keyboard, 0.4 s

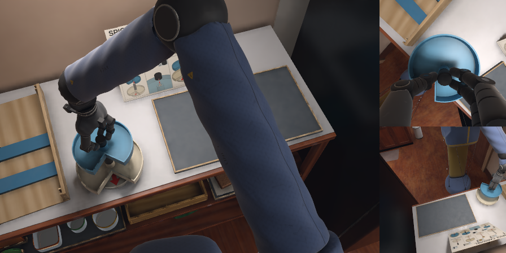R -293 1116 612, 0 100 0, 45 0 89, 24, tips 0 -22 176, 15 24 178, -15 25 178. Base. Camera 1339, 0 86 51, 100 0 0

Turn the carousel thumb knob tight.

> a1 r1 w2 e31 x15 thumb 0 1 0 index 0 -1 0 middle 0 -2 0
